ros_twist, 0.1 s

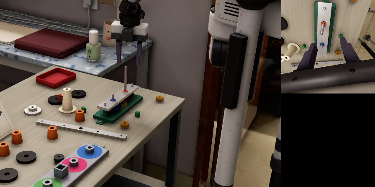R 600 23 170, 0 0 -100, -81 -58 0, 51. Base. Camera -397 1015 716, 62 -66 -43, -71 -70 4

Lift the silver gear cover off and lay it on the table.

twist: {linear: {x: 0.025, y: 0.056, z: -0.178}, angular: {x: 0.03, y: 0.02, z: -0.64}}
gripper: {position: 0.051}
cmd_vel: {linear: {x: 0.000, y: 0.000}, angular: {z: 0.00}}
